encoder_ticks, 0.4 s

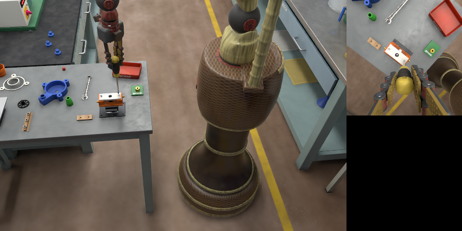R joints -19 8 28 95 -1 48 -122, 550 178 1131, 3 -1 -100, -61 -79 -1, 31. Torso joints 338. Base. Camera 232 1213 1974, 5 -67 -74, -100 -9 2
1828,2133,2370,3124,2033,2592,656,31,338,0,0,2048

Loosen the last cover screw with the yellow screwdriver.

1831,2132,2372,3123,2037,2603,1305,0,338,0,0,2048
